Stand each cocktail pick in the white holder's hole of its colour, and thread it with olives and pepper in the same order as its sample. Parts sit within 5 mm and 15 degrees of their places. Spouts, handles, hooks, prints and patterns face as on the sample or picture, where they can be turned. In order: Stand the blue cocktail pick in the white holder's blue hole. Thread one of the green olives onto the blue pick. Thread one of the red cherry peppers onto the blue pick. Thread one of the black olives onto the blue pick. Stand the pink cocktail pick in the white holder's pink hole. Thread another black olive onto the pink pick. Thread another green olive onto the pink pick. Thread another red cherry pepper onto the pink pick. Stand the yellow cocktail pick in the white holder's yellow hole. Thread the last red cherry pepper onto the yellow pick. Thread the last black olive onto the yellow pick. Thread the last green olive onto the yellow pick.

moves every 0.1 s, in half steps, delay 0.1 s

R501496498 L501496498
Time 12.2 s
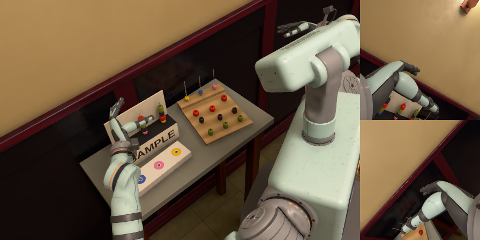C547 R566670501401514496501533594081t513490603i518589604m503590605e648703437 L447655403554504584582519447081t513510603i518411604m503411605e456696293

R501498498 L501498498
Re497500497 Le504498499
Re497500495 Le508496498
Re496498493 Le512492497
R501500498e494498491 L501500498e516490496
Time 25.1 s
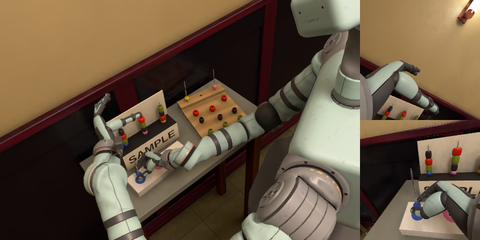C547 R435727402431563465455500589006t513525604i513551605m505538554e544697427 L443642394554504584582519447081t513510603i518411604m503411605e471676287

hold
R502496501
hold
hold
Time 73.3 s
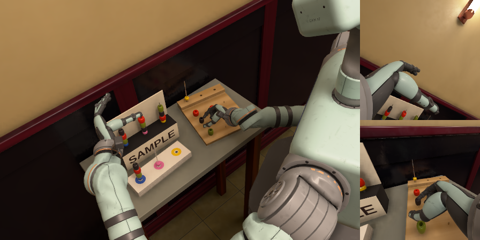C547 R495727460424565504505500600020t513517605i513562605m506537562e601707439 L443642394554504584582519447081t513510603i518411604m503411605e471676287

R515508529500504500500e511494512
R506504515e504496507
hold
hold
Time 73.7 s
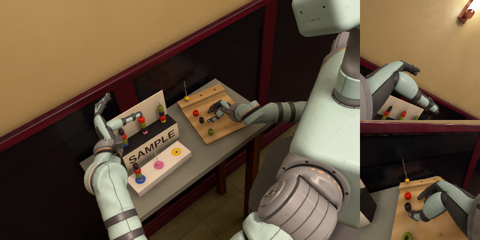C547 R497729464425565505507500600020t513517605i513562605m506537562e602706441 L443642394554504584582519447081t513510603i518411604m503411605e471676287

hold
hold
R492506502
R483514506
R477520506
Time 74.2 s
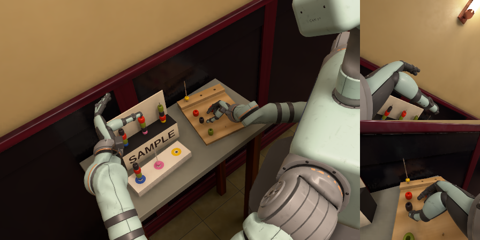C547 R495731464424565506507500600020t513517605i513562605m506537562e600706441 L443642394554504584582519447081t513510603i518411604m503411605e471676287

R474522504
R478518503
R486510503
R496504501
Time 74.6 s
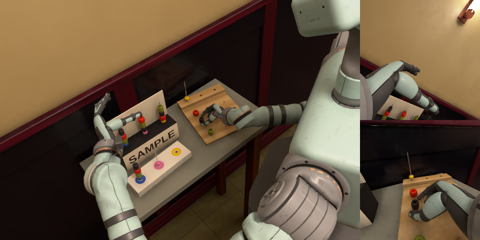C547 R489735465425565506507500600020t513517605i513562605m506537562e595707441 L442642394554504584582519447081t513510603i518411604m503411605e471676287

hold
R502498500
hold
Rt500503500i499497500
Rt500506500i499495500
Ri500495500
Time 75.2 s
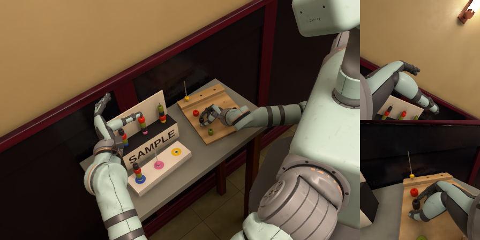C547 R489735465425565506507500600018t513518605i513561605m506537562e595707441 L443642394554504584582519447081t513510603i518411604m503411605e471676287

Rt500505500i500494500
Rt500505500i500494500
Rt500504500i500494500
Rt500504500i501494500
